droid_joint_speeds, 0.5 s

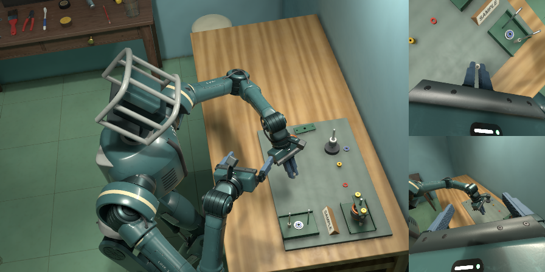R joints 60 28 -14 123 -86 78 -11, 385 -50 432, 22 94 -25, 96 -17 21, 110. L joints 60 50 -60 114 -113 78 18, 485 164 108, 34 -27 -90, -63 -78 -1, 10. Torso joints 359. Base. Camera 596 -992 1635, -22 63 -75, 97 23 -10

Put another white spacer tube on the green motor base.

[0.00, 0.00, 0.00, 0.00, 0.00, 0.00, 0.00, 0.00, 0.26, -0.58, -0.07, -0.65, 0.27, 0.07, -0.79, 0.94, 0.000, 0.000, 0.000, 0.000]
